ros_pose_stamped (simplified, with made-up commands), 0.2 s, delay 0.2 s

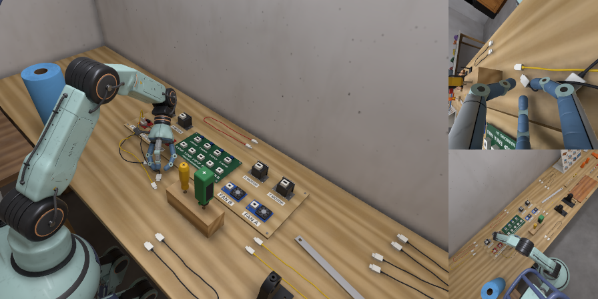R 349 -13 893, -59 -54 -60, 44 41 -80, 30, tips 0 -23 147, 20 12 146, -20 12 146. Base. Camera -56 -659 1679, 55 47 -69, 68 -73 4
pose: {position: {x: 0.3486, y: -0.0128, z: 0.8933}, orientation: {x: -0.360, y: -0.819, z: 0.408, w: 0.180}}
gripper: {position: 0.0297}
thumb: {thumb_x: 0.0000, thumb_y: -0.0228, thumb_z: 0.1466}
index: {index_x: 0.0196, index_y: 0.0116, index_z: 0.1462}
middle: {middle_x: -0.0199, middle_y: 0.0115, middle_z: 0.1464}
base: {forward: 0.0000, left: 0.0000, turn_left: 0.000}

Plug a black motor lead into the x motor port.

pose: {position: {x: 0.3486, y: -0.0128, z: 0.8928}, orientation: {x: -0.360, y: -0.820, z: 0.408, w: 0.180}}
gripper: {position: 0.0366}
thumb: {thumb_x: 0.0000, thumb_y: -0.0288, thumb_z: 0.1466}
index: {index_x: 0.0256, index_y: 0.0146, index_z: 0.1462}
middle: {middle_x: -0.0249, middle_y: 0.0145, middle_z: 0.1464}
base: {forward: -0.0001, left: 0.0000, turn_left: 0.000}
